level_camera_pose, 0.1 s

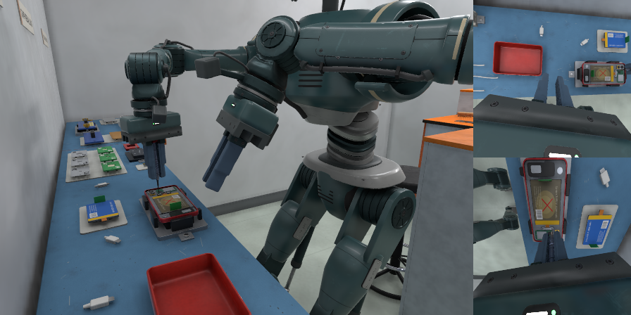R -173 208 621, 1 100 1, -77 1 -63, 9. L -37 154 425, -49 87 -12, -25 -1 97, 16. Base. Camera 290, -1 28 96, 100 2 0
R457552405501600501423501437009 L491539356451587488475499597016 B500500500

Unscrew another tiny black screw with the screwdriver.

R457552405501600501459501409000
